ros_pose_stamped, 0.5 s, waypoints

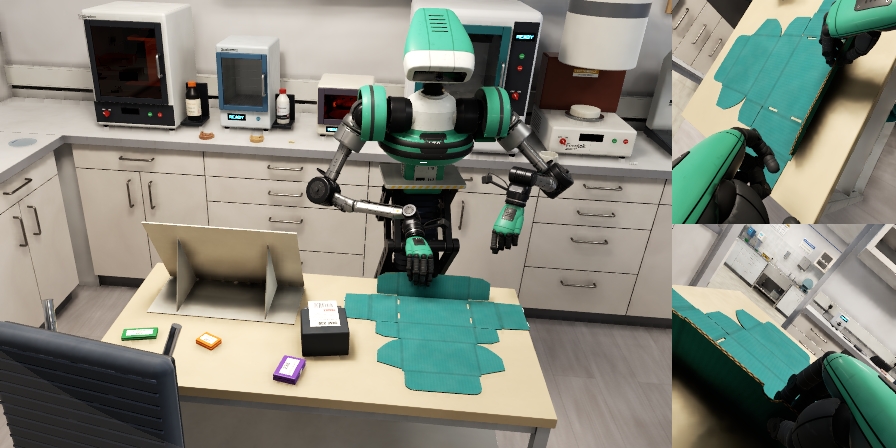R 450 -70 888, 42 1 -91, 91 3 42, 0, tips 17 41 124, 23 54 126, 3 51 125, -13 49 122, -28 49 109. L 412 159 983, -18 15 -97, -77 59 23, 28, tips 16 -17 107, 16 -77 107, 6 -44 75, -10 -40 66, -21 -39 59. Base. Camera 1922 -457 1818, -89 7 -45, 6 100 3
right_pose: {position: {x: 0.4504, y: -0.0702, z: 0.8877}, orientation: {x: 0.681, y: 0.701, z: 0.152, w: 0.149}}
right_gripper: {position: 0.0000}
right_thumb: {thumb_x: 0.0173, thumb_y: 0.0409, thumb_z: 0.1241}
right_index: {index_x: 0.0231, index_y: 0.0538, index_z: 0.1255}
right_middle: {middle_x: 0.0033, middle_y: 0.0513, middle_z: 0.1253}
right_ring: {ring_x: -0.0129, ring_y: 0.0492, ring_z: 0.1217}
right_little: {little_x: -0.0280, little_y: 0.0493, little_z: 0.1092}
left_pose: {position: {x: 0.4125, y: 0.1591, z: 0.9826}, orientation: {x: 0.442, y: -0.889, z: -0.107, w: 0.049}}
left_gripper: {position: 0.0285}
left_thumb: {thumb_x: 0.0161, thumb_y: -0.0168, thumb_z: 0.1068}
left_index: {index_x: 0.0162, index_y: -0.0769, index_z: 0.1073}
left_middle: {middle_x: 0.0062, middle_y: -0.0436, middle_z: 0.0746}
left_ring: {ring_x: -0.0099, ring_y: -0.0403, ring_z: 0.0661}
left_little: {little_x: -0.0209, little_y: -0.0393, little_z: 0.0592}
base: {forward: 0.0000, left: 0.0000, turn_left: 0.000}

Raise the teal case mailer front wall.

right_pose: {position: {x: 0.4489, y: -0.1017, z: 0.8873}, orientation: {x: 0.681, y: 0.702, z: 0.148, w: 0.150}}
right_gripper: {position: 0.0005}
right_thumb: {thumb_x: 0.0172, thumb_y: 0.0702, thumb_z: 0.1093}
right_index: {index_x: 0.0193, index_y: 0.0349, index_z: 0.1163}
right_middle: {middle_x: 0.0049, middle_y: 0.0443, middle_z: 0.1215}
right_ring: {ring_x: -0.0118, ring_y: 0.0435, ring_z: 0.1189}
right_little: {little_x: -0.0279, little_y: 0.0492, little_z: 0.1091}
left_pose: {position: {x: 0.4128, y: 0.1588, z: 0.9829}, orientation: {x: 0.443, y: -0.889, z: -0.105, w: 0.047}}
left_gripper: {position: 0.0281}
left_thumb: {thumb_x: 0.0161, thumb_y: -0.0167, thumb_z: 0.1068}
left_index: {index_x: 0.0155, index_y: -0.0764, index_z: 0.1073}
left_middle: {middle_x: 0.0063, middle_y: -0.0434, middle_z: 0.0741}
left_ring: {ring_x: -0.0099, ring_y: -0.0403, ring_z: 0.0662}
left_little: {little_x: -0.0213, little_y: -0.0386, little_z: 0.0597}
